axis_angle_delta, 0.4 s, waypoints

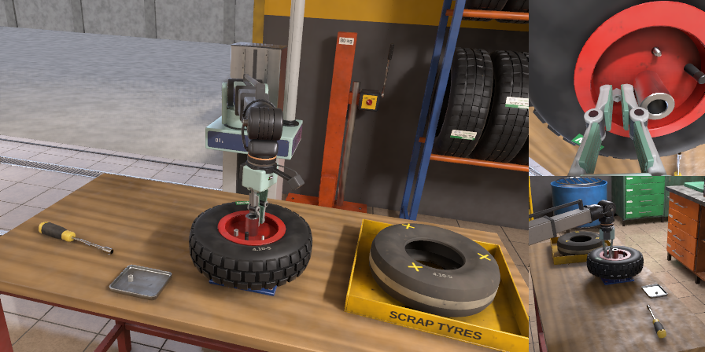R 796 243 125, 1 -3 -100, 95 -32 2, 9. Base. Camera 1614 426 586, -90 -19 -39, -23 97 5

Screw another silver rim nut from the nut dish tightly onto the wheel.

position: -0.1 -0.2 0.1; rotation: 0.02 0.00 -1.00 65.4; gripper: 0.0
base: 0.0 0.0 0.0
